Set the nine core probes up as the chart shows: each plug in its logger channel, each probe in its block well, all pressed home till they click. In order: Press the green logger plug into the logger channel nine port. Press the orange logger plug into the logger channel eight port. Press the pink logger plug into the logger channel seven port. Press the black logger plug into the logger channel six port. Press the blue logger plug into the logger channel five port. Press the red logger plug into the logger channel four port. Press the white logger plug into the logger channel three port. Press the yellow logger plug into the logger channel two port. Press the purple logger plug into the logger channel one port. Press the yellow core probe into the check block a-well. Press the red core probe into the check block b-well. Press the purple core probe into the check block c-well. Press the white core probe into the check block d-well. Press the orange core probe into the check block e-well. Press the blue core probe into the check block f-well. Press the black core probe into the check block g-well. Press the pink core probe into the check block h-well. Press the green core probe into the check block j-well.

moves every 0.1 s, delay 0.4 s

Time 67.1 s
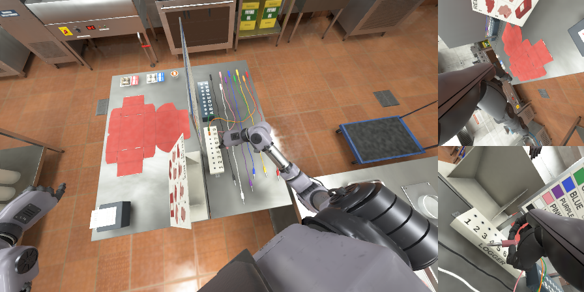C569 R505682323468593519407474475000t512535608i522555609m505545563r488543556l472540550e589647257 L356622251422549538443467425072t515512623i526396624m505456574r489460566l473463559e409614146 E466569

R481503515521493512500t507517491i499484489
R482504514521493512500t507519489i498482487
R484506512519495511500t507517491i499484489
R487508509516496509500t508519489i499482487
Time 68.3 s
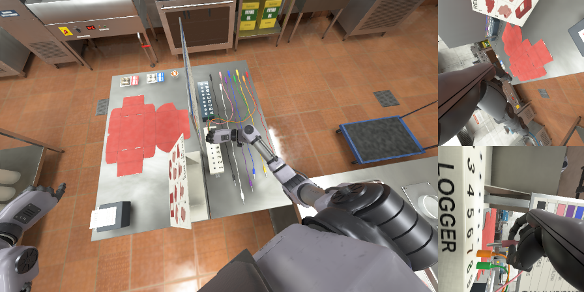C569 R483684340430542558429470436001t512535608i522555609m505545562r488543555l472540550e577648264 L356622251422549538443467425072t515512623i526396624m505456574r489460566l473463559e409614146 E466569

hold
R500502500498500502500
R500503500496500504500
R499503500496500504500
R499503499496500504500
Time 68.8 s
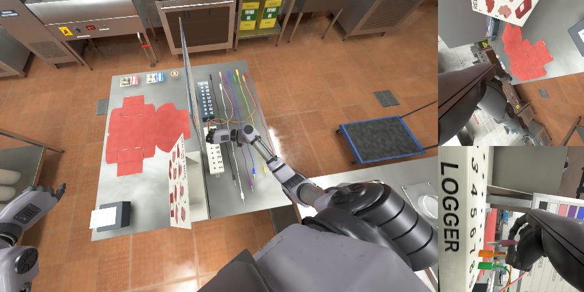C569 R483685340430542558429471436001t513534608i522555609m505545562r488543555l472540550e576648264 L356622251422549538443467425072t515512623i526396624m505456574r489460566l473463559e409614146 E466569

R499504499
R500504500499500501500
hold
hold
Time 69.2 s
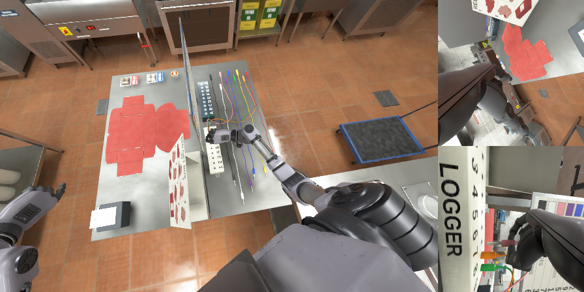C569 R483686340428541556431464437001t513534608i522555609m505545562r488543555l472540550e576648266 L356622251422549538443467425072t515512623i526396624m505456574r489460566l473463559e409614146 E466569

hold
R500501500
R500502500
R500503500
hold
R500502500
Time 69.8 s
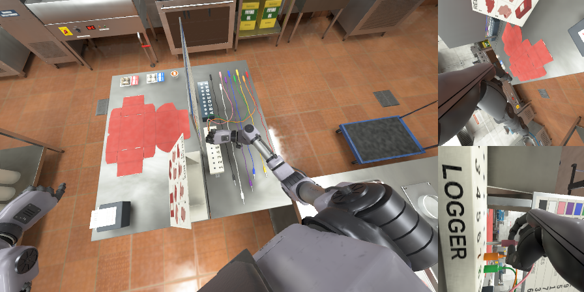C569 R483688340427541555431462438001t513534608i522555609m505545562r488543555l472540550e576648267 L356622251422549538443467425072t515512623i526396624m505456574r489460566l473463559e409614146 E466569

R500502500
R500503500
hold
R500502500
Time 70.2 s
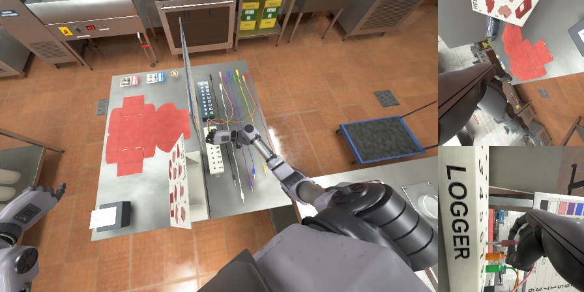C569 R483688340427541555431462438001t513534608i522555609m505545562r488543555l472540550e575648267 L356622251422549538443467425072t515512623i526396624m505456574r489460566l473463559e409614146 E466569

R500503500
R500503500
R500502500
hold
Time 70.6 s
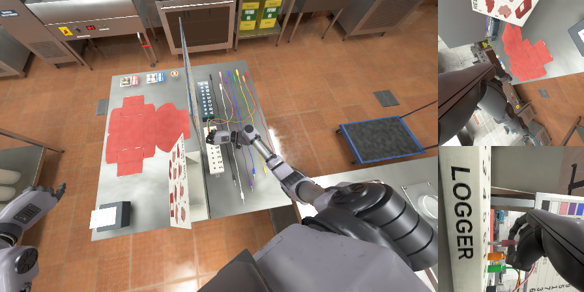C569 R483689340427541555431462438001t513534608i522555609m505545562r488543555l472540550e575648267 L356622251422549538443467425072t515512623i526396624m505456574r489460566l473463559e409614146 E466569

R500501500
hold
hold
hold
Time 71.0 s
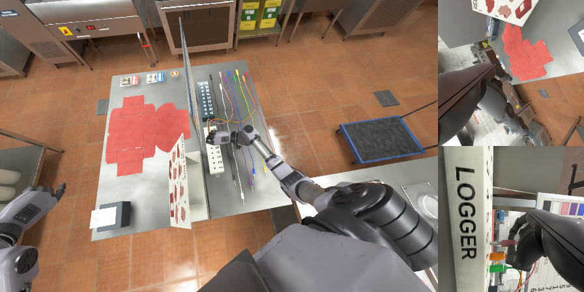C569 R483691340427541555431462438001t513534608i522555609m505545562r488543555l472540550e575648267 L356622251422549538443467425072t515512623i526396624m505456574r489460566l473463559e409614146 E466569

R501502500t503510495i499491495m500500501r500500501
R501504500i499492495
R501505500t503509496
R500505500t503510495i499491494
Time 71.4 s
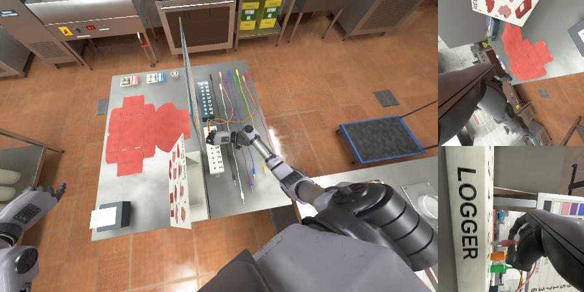C569 R483691340427541555431462438001t513534608i522555609m505545562r488543555l472540550e575648267 L356622251422549538443467425072t515512623i526396624m505456574r489460566l473463559e409614146 E466569

R501507499t503512495i499489494
R502508499t504513494i499488493
R502507499t505514493i499486492
R501506500t505515492i499485491
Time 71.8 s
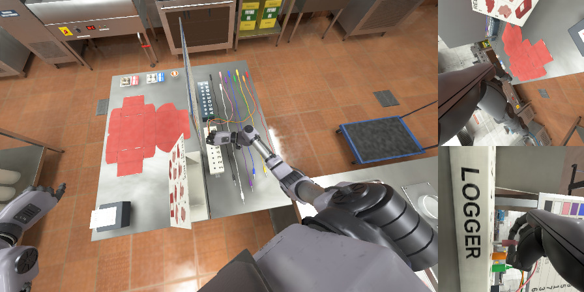C569 R483692340427541555431462438001t513535608i522556609m505545563r488543556l472540550e574648267 L356622251422549538443467425072t515512623i526396624m505456574r489460566l473463559e409614146 E466569

R502508499t505516492i499484490
R502509499t505515492
R503509499
R503510499
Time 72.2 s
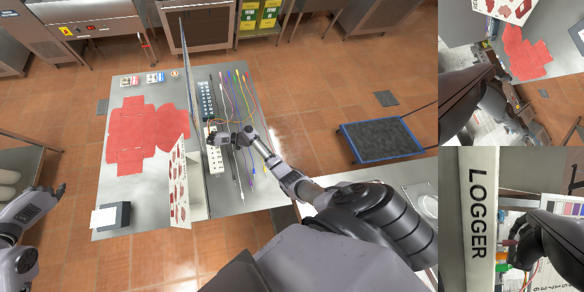C569 R483693340427541555431462438000t512535608i522556609m505545563r488543556l472540550e574648268 L356622251422549538443467425072t515512623i526396624m505456574r489460566l473463559e409614146 E466569

R503511499
R502511498
R502509499
R502509499
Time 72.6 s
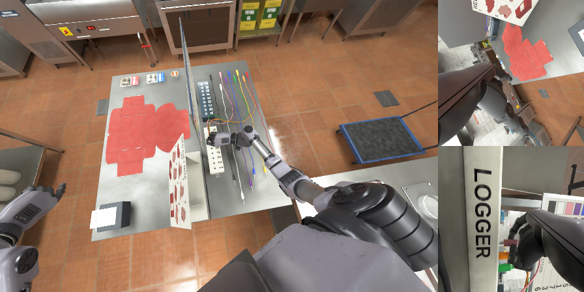C569 R483695340427541555432461438000t510537607i522556609m505545563r488543556l472540550e573648268 L356622251422549538443467425072t515512623i526396624m505456574r489460566l473463559e409614146 E466569

R502507499
hold
hold
R501503499t507512495i499486492m500500501l500500501
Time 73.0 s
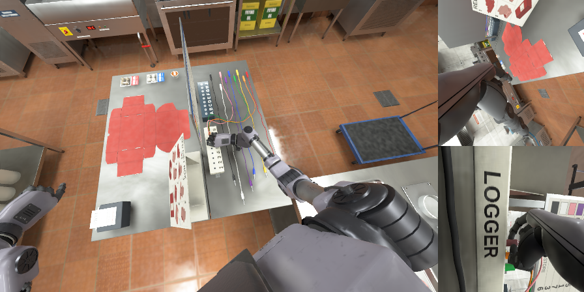C569 R483697340427541555432462438000t510537607i522556609m505545563r488543556l472540550e572648269 L356622251422549538443467425072t515512623i526396624m505456574r489460566l473463559e409614146 E466569

R501500500t506505498i500494496m500499505r500498504l500499504
R501499500t504497501i500504500m500500506r500497507l501498507
R502499499t504494501i501507500m500498508r500499506l500500506
R505497497t505493501i501507500m500499507r500499506l500499505
R509495494l500499503
R516492488499500500500t501498500i500501500r500499503
